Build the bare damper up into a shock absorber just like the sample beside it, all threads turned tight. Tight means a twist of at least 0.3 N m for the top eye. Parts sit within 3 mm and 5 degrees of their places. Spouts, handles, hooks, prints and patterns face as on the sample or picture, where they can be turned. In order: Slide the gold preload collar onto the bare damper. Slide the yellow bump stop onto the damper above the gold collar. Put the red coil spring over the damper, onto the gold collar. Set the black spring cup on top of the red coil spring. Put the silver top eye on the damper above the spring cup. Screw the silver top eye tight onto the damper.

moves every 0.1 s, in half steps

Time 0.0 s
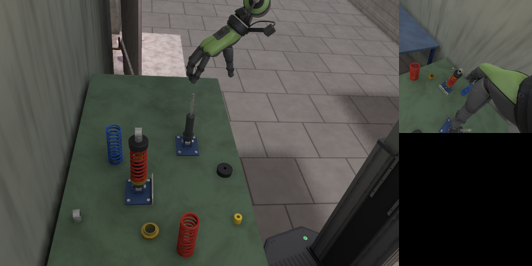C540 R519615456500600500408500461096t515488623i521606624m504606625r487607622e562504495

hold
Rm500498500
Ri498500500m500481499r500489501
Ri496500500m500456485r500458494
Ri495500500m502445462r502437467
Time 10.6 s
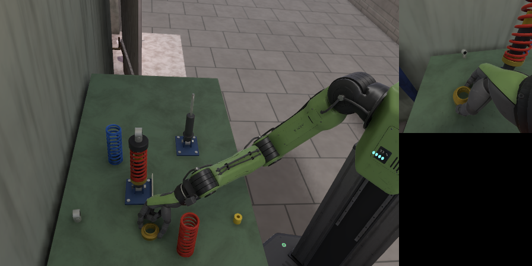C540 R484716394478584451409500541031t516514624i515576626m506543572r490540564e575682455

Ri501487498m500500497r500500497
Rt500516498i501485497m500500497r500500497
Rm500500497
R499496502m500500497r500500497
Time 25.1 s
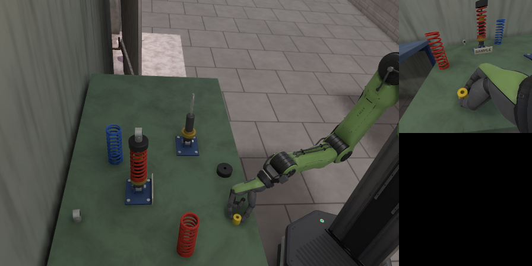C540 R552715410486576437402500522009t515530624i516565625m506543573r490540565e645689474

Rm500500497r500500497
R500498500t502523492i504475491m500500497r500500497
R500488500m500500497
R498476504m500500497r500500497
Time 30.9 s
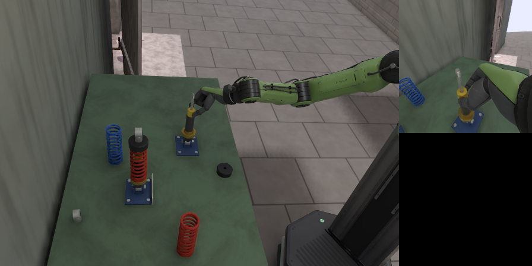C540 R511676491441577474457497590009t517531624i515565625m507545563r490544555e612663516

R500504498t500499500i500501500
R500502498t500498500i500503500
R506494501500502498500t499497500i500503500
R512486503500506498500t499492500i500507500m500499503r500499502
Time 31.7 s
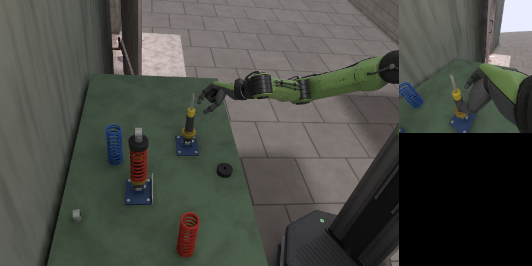C540 R521667488439576476461497592028t515517624i515578625m507544571r490542562e612662519

R541496414496472503500m499500504r500499504
R526506404496466503500t500491500i500508500r500499503
R510510399496462503500
R501510395496462503500m500500501
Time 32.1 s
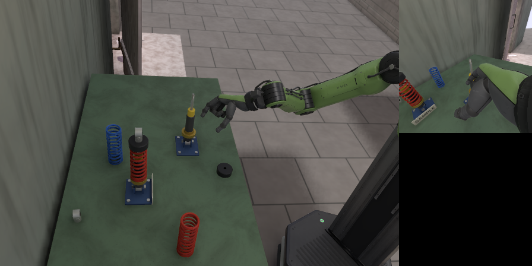C540 R526668467446574459439498579047t515505624i515589625m506544574r490541566e616669512

R493508392496464503500
R487508392496466501500
R483508391496470501500
R481510393496472501500
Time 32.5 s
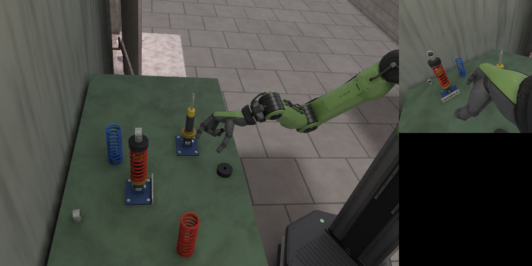C540 R523670443456571445422499562047t515505624i515589625m506544574r490541566e615675494

R481508393498472502500
R481508393498474502500
R479508393498476502500
R479508395496478500500
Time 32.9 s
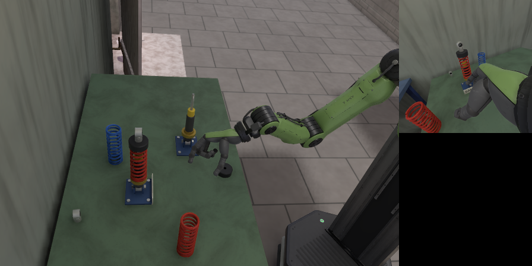C540 R519671422466570438412499548047t515505624i515589625m506544574r490541566e613675475

R479508395496480500500
R480508397498480502500
R481506405498484502500
R484506419498488500500
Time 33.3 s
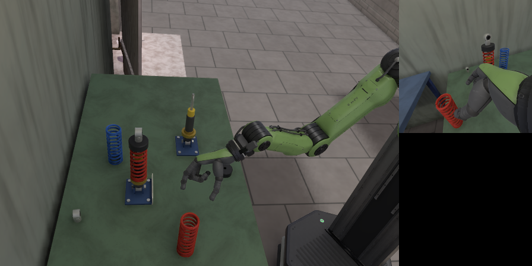C540 R515673397476569432406500533047t515505624i515589625m506544574r490541566e610669459

R489504444498492500500
R494502467498494500500
R498502486
hold
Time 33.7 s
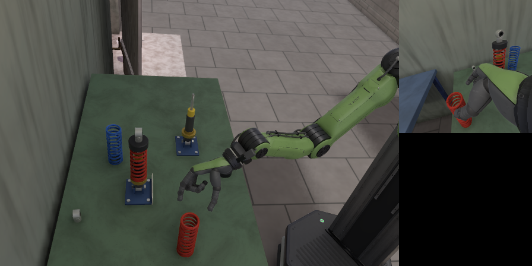C540 R514674391478569431405500530047t515505624i515589625m506544574r490541566e609665453

hold
hold
R497508494t500504500i500497500
R494518483500498500500t500513500i501488500m500500498r500500499
R490530469500496502500t500505500i500496500m501500500r500499500
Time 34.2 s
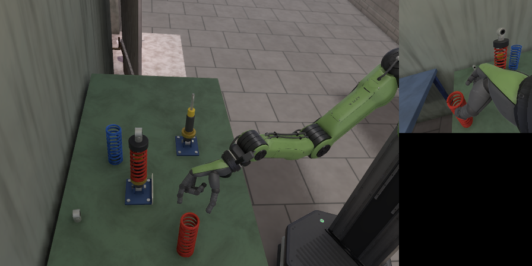C540 R513675389479568430404500529040t515509624i515585625m506544574r490541566e608665452

R487538462500494502500t501513499i501488499m500500498r500500498
R490532469500496500500t500503500i500495500m500500501r500500501
R494518481500498500500i500495500
R497508492t500502500i500496500
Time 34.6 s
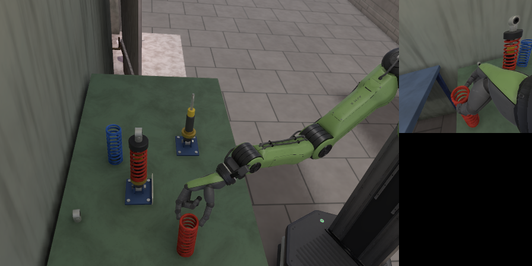C540 R511682383481568429403500526030t515515624i515577625m506544574r490540566e607661448

Rt500514498i501486498m500500498r500500498
R500504498t501524495i502477495m500500497r500500497
Rt502527494i503475493m500500497r500500497
Rt502528493i503473492m500500497r500500497
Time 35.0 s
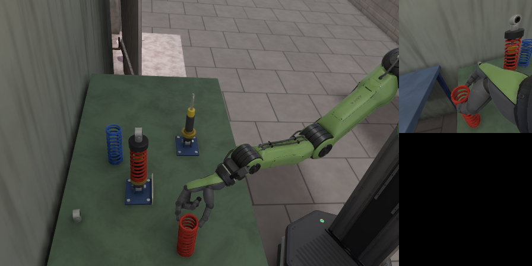C540 R511682382481568429403500526027t515517624i515575625m506544572r490540564e607661448

Rm500500497r500500497
Rt502528493i503473493m500500497r500500497
Rm500500497r500501497
R500502500
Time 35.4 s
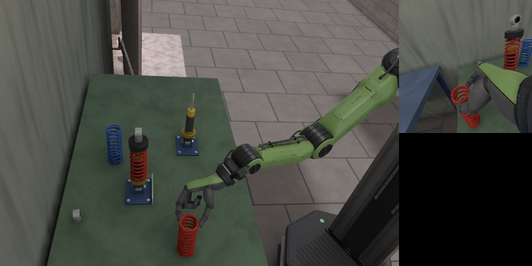C540 R511682382481568429403500526027t516518624i515575625m506544567r490541559e607661448

R500496500m500500497r500501497
R500488502
R499474506t502528493m500500497r500501498
R500456516498504502500
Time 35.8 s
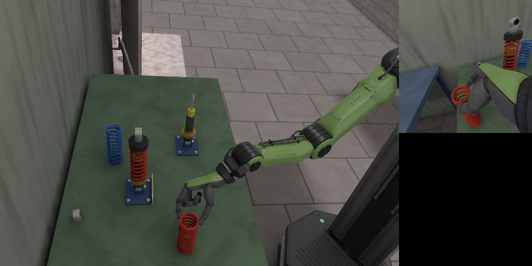C540 R511679383481568430404500526027t514518624i515575625m506544564r490542556e607661448

R502446534498506502500
R503444555500510500500m500501499r500501500
R501442573500514500500
R502444581500516500500
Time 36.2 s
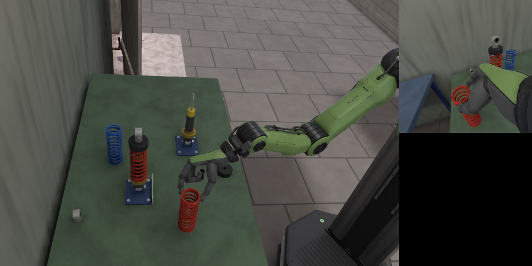C540 R511669394476568431406500533027t513518624i515575625m506545563r490543556e606664454

R502444585500516500500
R504442585500518502500
R503442587500520500500
R501442587500520500500
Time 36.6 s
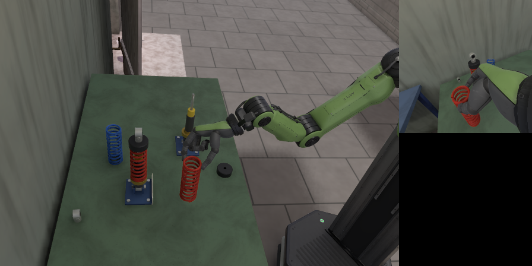C540 R511658413466568435411500546027t513518624i515575625m506545562r490543556e604665465

R501442587500522500500
R503444587500522500500t506528493
R503442587500522500500
R504442585500524500500
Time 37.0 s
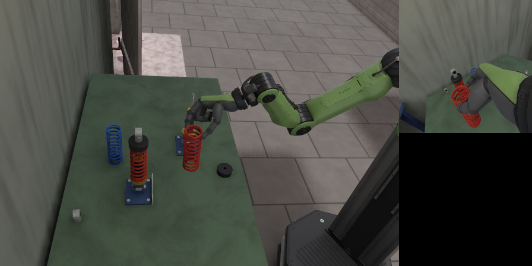C540 R511646432456568441420500560027t514518624i515575625m506545562r490543556e600662476

R501442587500524500500
R501442587500524500500
R504442585500524500500
R504442585500526500500
